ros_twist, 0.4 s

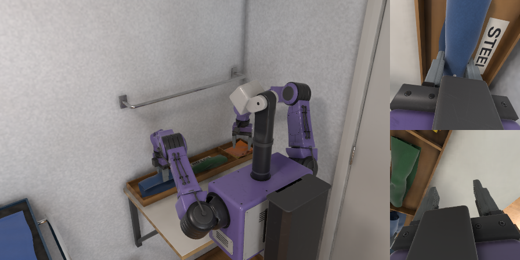R 499 -326 151, 0 0 -100, -76 -65 0, 66. L 617 78 66, 0 0 -100, 100 0 0, 39. Base. Camera -599 695 1001, 74 -50 -45, -57 -82 -3

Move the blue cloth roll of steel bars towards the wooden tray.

right_twist: {linear: {x: 0.000, y: 0.000, z: 0.000}, angular: {x: 0.00, y: 0.00, z: 0.00}}
right_gripper: {position: 0.066}
left_twist: {linear: {x: 0.044, y: 0.001, z: -0.044}, angular: {x: 0.00, y: 0.00, z: 0.00}}
left_gripper: {position: 0.029}
cmd_vel: {linear: {x: 0.000, y: 0.000}, angular: {z: 0.000}}
